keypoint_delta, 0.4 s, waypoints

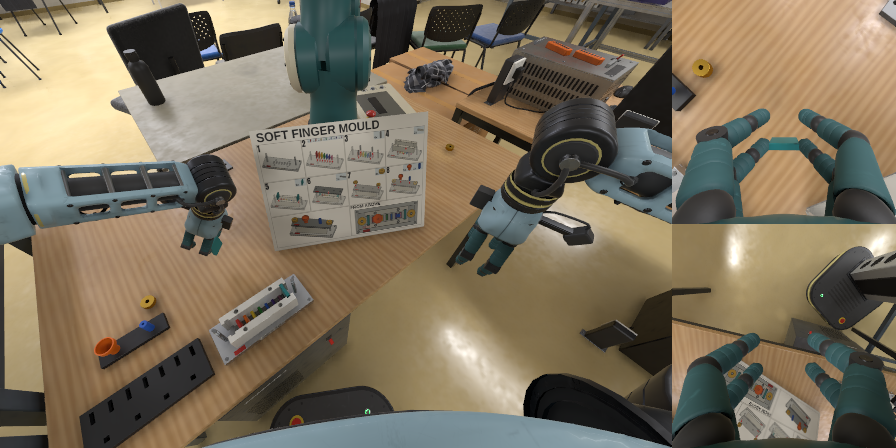R 248 384 236, 0 100 0, -59 0 -81, 48, tips 19 -32 131, 19 32 131, -19 32 131, -19 -32 131. L -308 502 342, -43 90 8, 16 -1 99, 28, tips 19 22 131, 19 -22 131, -19 -23 131, -19 24 131. Base. Camera 592, 0 79 61, 100 0 0

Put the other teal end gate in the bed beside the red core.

R500500501502500502497499495t500500500i500501500m500501500r500499500 L540490431482501462518499454t500500499i500500499m500508498r500491498 B500500500
